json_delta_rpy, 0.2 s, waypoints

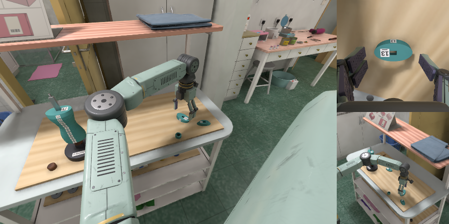R 589 -505 59, 0 0 -100, 100 5 0, 94. Base. Head -43 40. Camera 218 -58 543, 56 -52 -64, -68 -73 0

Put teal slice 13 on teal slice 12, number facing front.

{"arm": {"position": {"x": 0.0, "y": 0.0, "z": -1.0}, "rotation": {"roll": 0.1, "pitch": -0.2, "yaw": 0.2}}, "base": {"forward": 0.1, "left": 0.1, "turn_left": 0.0}}
